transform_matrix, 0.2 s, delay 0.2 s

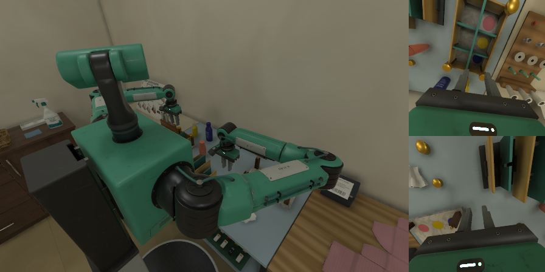R 449 -35 115, 1 0 -100, -2 100 0, 24. L 499 430 179, 3 0 -100, -9 100 0, 38. Base. Camera -91 -458 772, 57 60 -56, 70 -71 -6
right matrix: -1.000 -0.024 0.007 0.449 -0.024 1.000 0.001 -0.035 -0.007 0.001 -1.000 0.115; gripper: 0.024
left matrix: -0.995 -0.094 0.030 0.499 -0.094 0.996 0.001 0.430 -0.030 -0.002 -1.000 0.179; gripper: 0.038
base: 0.000 0.000 0.000

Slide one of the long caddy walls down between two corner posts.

right matrix: -1.000 -0.012 0.003 0.388 -0.012 1.000 0.000 0.048 -0.003 0.000 -1.000 0.114
left matrix: -0.995 -0.094 0.030 0.499 -0.094 0.996 0.001 0.429 -0.030 -0.002 -1.000 0.179
